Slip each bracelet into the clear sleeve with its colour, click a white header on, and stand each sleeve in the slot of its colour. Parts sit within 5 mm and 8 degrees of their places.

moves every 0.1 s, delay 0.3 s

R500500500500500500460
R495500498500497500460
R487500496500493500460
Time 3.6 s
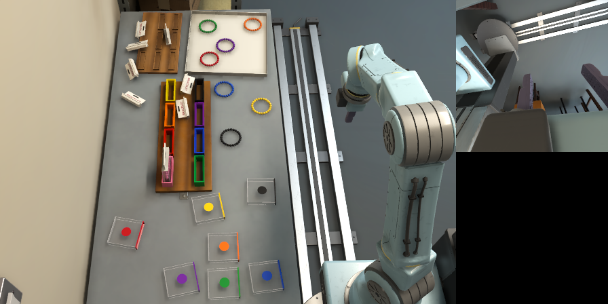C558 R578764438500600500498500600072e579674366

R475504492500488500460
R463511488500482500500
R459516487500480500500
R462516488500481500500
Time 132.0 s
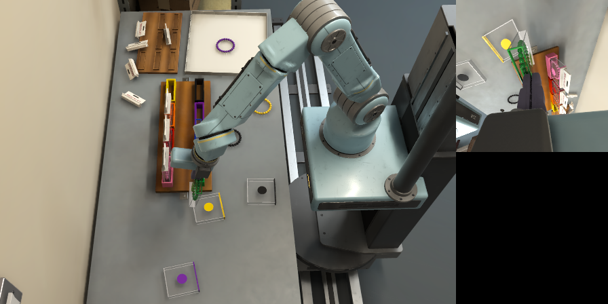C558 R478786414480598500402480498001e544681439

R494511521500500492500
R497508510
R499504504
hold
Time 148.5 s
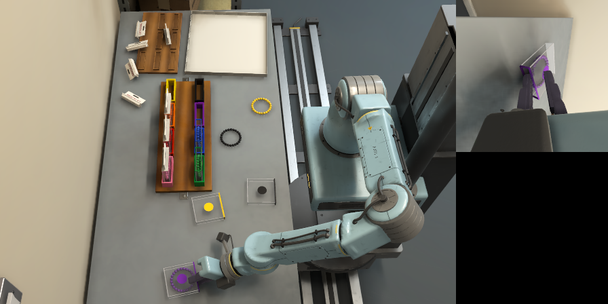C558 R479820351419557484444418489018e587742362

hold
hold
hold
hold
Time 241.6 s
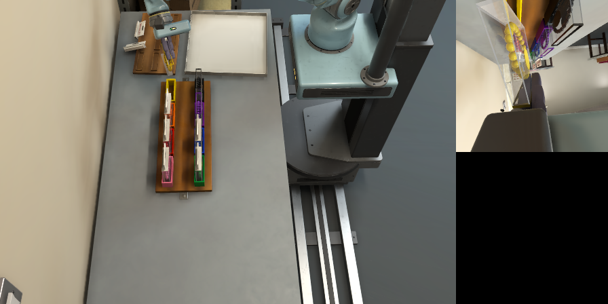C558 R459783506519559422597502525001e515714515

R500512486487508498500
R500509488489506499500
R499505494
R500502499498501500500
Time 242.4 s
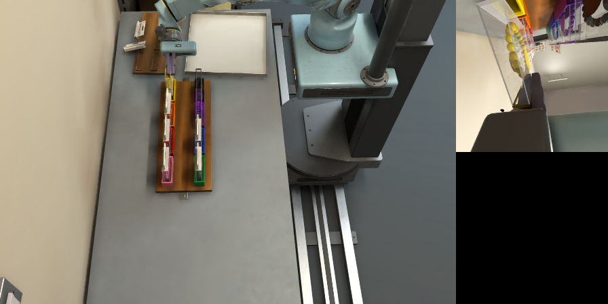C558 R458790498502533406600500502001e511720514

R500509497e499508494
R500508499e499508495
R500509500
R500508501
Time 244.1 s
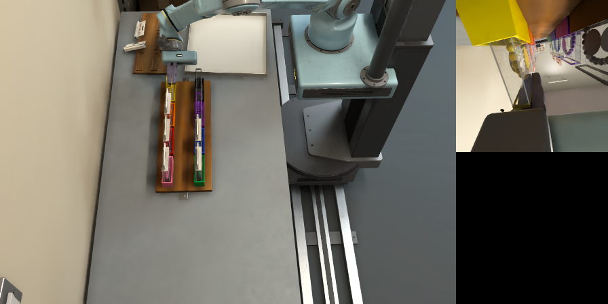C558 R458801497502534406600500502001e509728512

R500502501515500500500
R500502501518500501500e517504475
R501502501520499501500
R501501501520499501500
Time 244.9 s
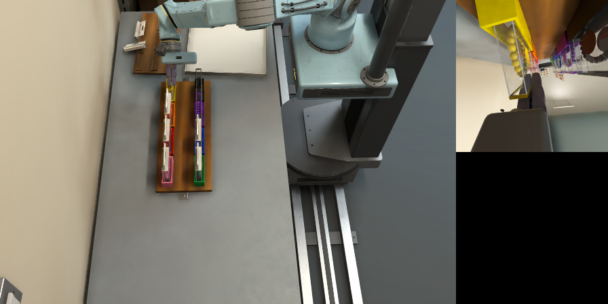C558 R458801497501567426600501502001e521728495

R501502499513500500500e511511485
R501502499511499500500
hold
hold
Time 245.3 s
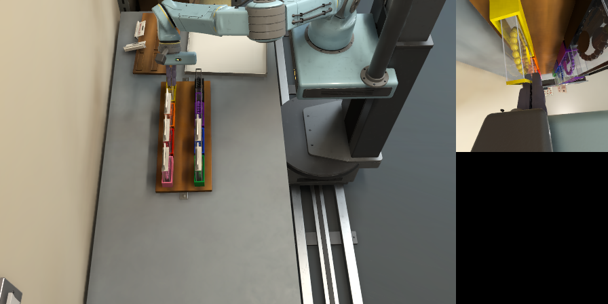C558 R458801497501583444600500502001e527731488

hold
R500502498500500500510
R500502498500500500507
hold
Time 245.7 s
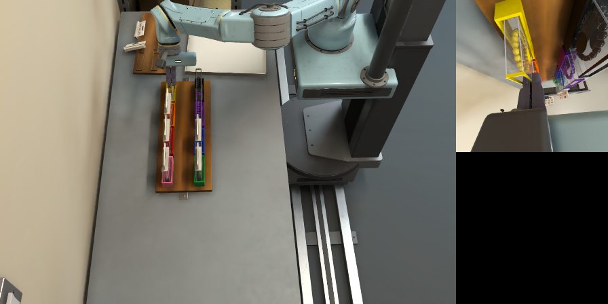C558 R458801497501586449600500502001e528732487

R501501500
R501499500
R500496500
R499493500
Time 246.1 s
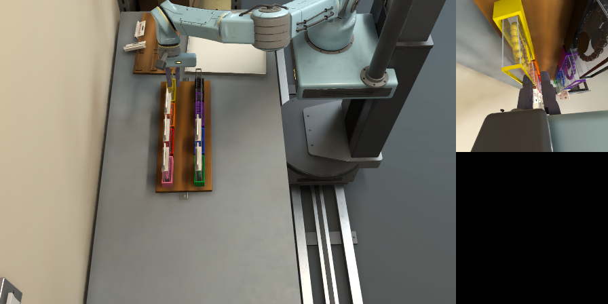C558 R458802497501586450600500502013e528733486

R500491500
R500488500
R500485500
R500487500
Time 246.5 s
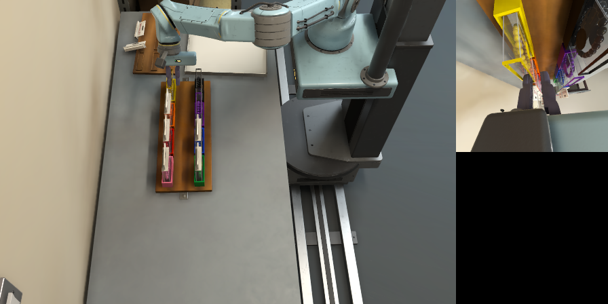C558 R458799497501586450600500502013e528731487

R500493500
hold
hold
hold
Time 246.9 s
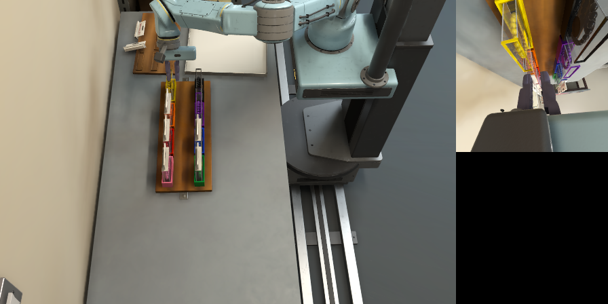C558 R458794497501586449600500502013e529728488

Re499497502
Re499486509
Re498478516
Re498475519
Re497477520
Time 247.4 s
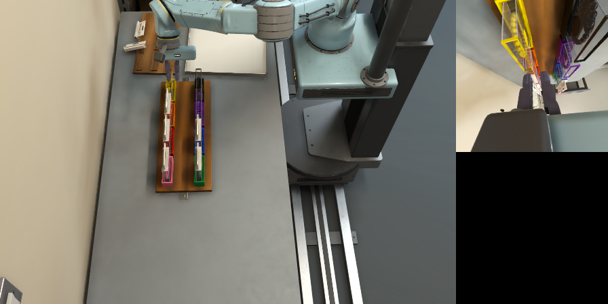C558 R458794497501586449600500502013e529725490

Re497478521
Re496479522
R500500501e495481522
Re495483522
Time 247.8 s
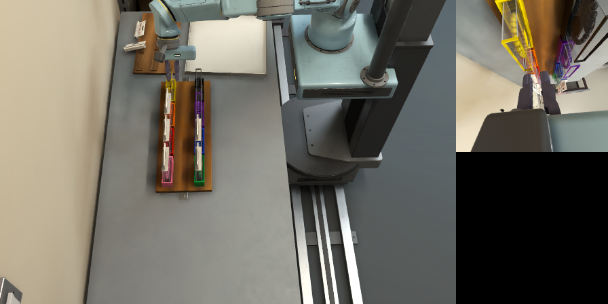C558 R458794497501586449600500502013e528715498

Re495485523
Re495486523
Re495487523
Re494488523
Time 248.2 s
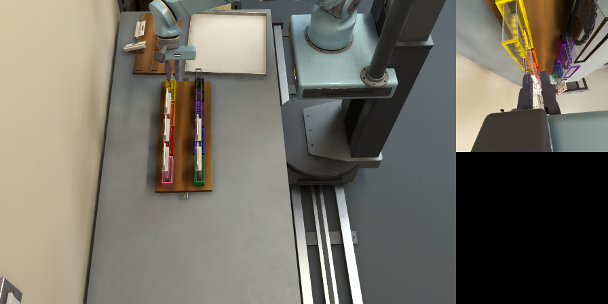C558 R458794497501586449600500502013e526707508

Re494490523
R500500500500500499500e494491523
Re494493522
Re494493522
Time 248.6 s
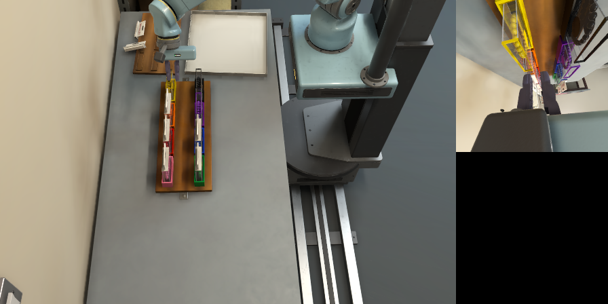C558 R458794497501586449600501502013e524702518

hold
hold
hold
hold
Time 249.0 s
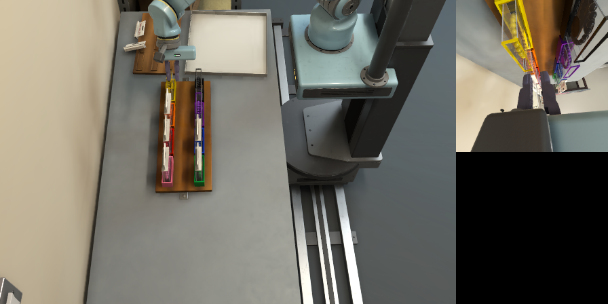C558 R458794497501586449600500502013e522699526

R498491503501499501500
R496483509502495503540
R489487526506485509540
R481498543511476514540
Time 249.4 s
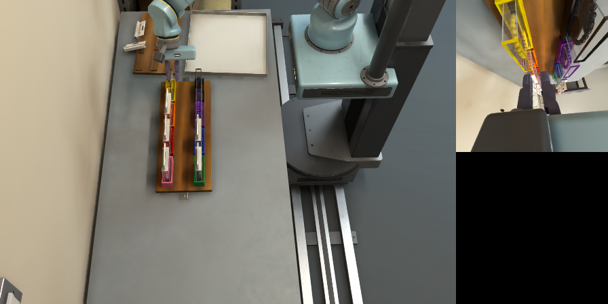C558 R458793497501587450600500503013e523699526

R477505551513471516540
R478509553514468515531
R478513553515468513500
R478515552515469511500
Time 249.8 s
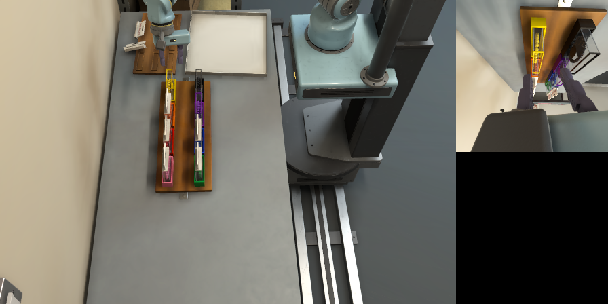C558 R451790513499593462592515535055e520698533

R478516551515468509500
R478518551515468508500
R478519550515468506500
R479520549515469505500
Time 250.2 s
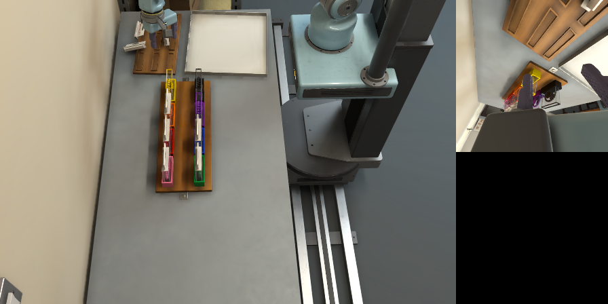C558 R442796536496598483561516577072e513703540

R480522545514472503500
R484522538512476502500
R489520526508483501500
R494515515505491500500
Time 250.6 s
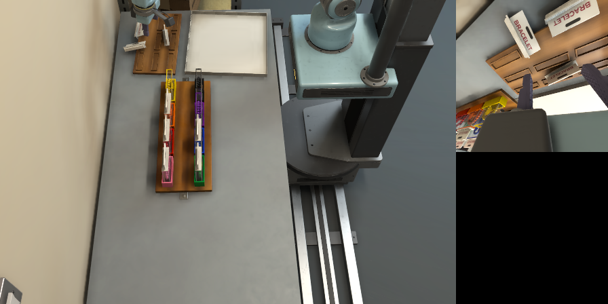C558 R433805558493600502519500598072e505711547

R498509505502497500500
R499503501
R500500500500500500500
hold
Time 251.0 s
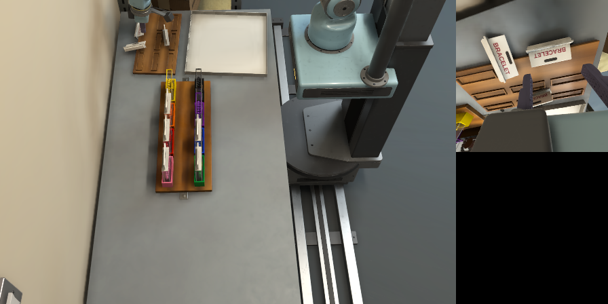C558 R430812565492599509501492600072e502716549

R500501499
R496505499501501499500
R493510498501502497500
R492512498501502497500
R494511499501502498500
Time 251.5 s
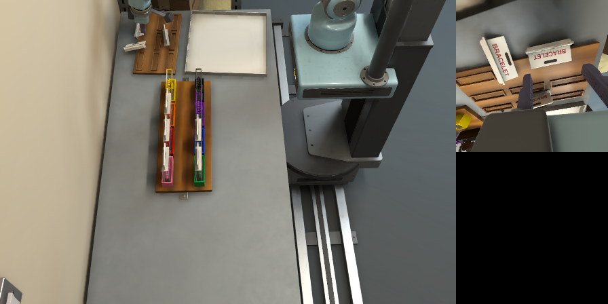C558 R429812565493599509502491600072e501717549

R497509500
R499508500
R499504502499500500500
R500502503498500500500
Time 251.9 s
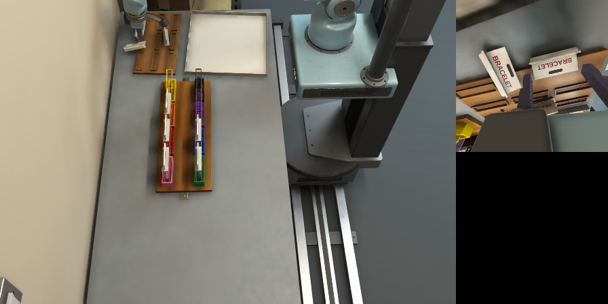C558 R427817565496599511504490599072e497723548

R500502502496500500500
R500501500494500500500
R500500500493500500500
R500500501495499501500
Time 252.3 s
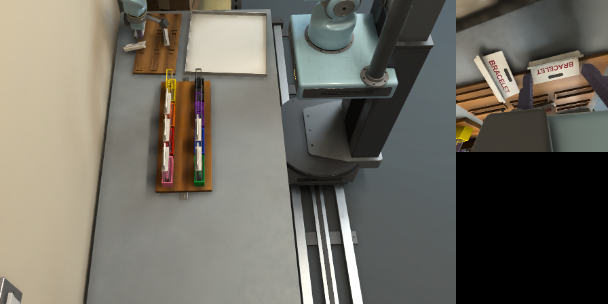C558 R427819566496600507504493600072e497724550

hold
R500500499499500500500
hold
R500500500500500500460
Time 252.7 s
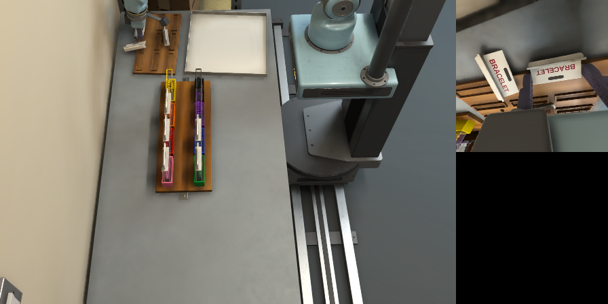C558 R427819566495600500503500600072e497723555

R500500500500500500460
R500500500500500500460
R500500500500500500490
R500500500500500500490
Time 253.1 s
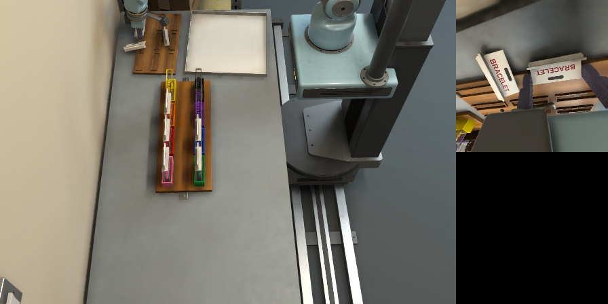C558 R427819565496600500503500600070e497723555

R500500500500500500490
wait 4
R500490500
R501479497502498498500
R508469487507491495500
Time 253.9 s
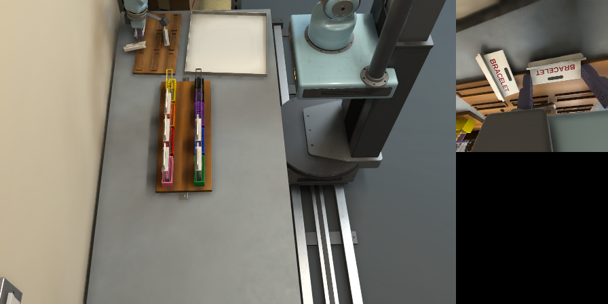C558 R427819565496600500503500600069e497723555

R516466476512483491500
R522467466517476489500
R525472461520471488500
R527477457521467488500
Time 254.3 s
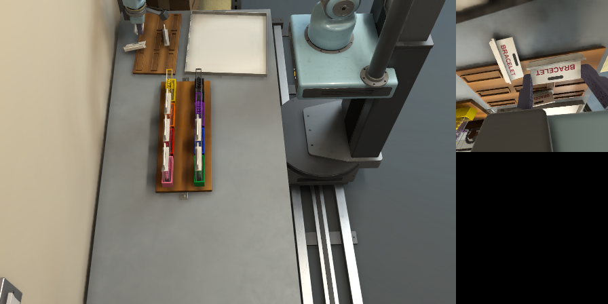C558 R430807560502600509490491599069e501717548

R526480457520464489500
R525485457519463490500
R523488458518463491500
R522492459517463492500
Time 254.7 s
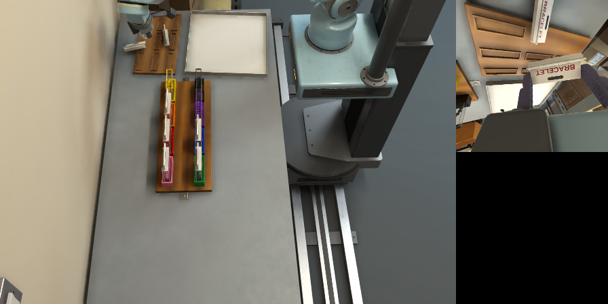C558 R441796542506592540443470577069e510712528

R519496463515466493500
R513502473510475496500
R508507483506485498500
R504506493503493499500
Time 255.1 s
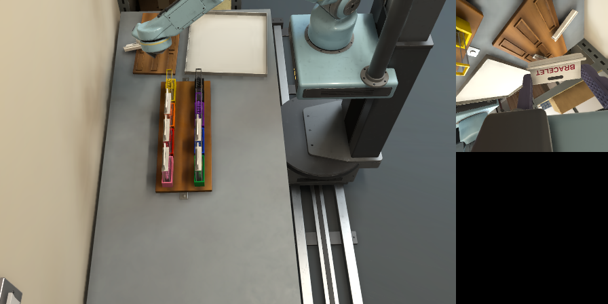C558 R450793525489579561410466527069e522708513

hold
hold
hold
B500499499
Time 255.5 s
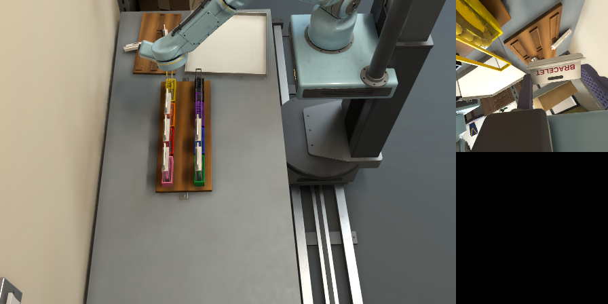C558 R452794520481575563406467511069e525708509

B500492499
B500479500
B500465500
B500453499
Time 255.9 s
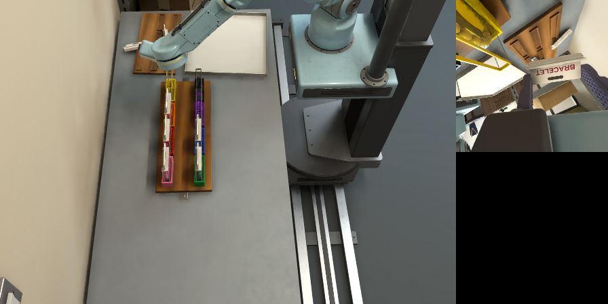C558 R452795521481575563406467512069e525708510

B500445499
B501443499
B501446499
B500452500
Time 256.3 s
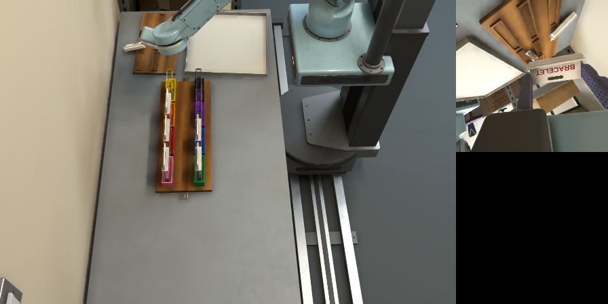C558 R451795541482575563406467512069e524708529

B500463500
B500476500
B500490500
R500500498
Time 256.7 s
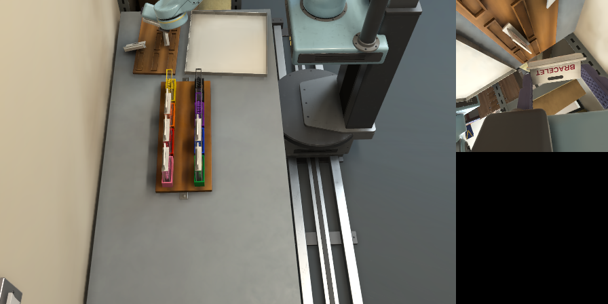C558 R451794562482576563406467512069e523708550

hold
hold
hold
hold
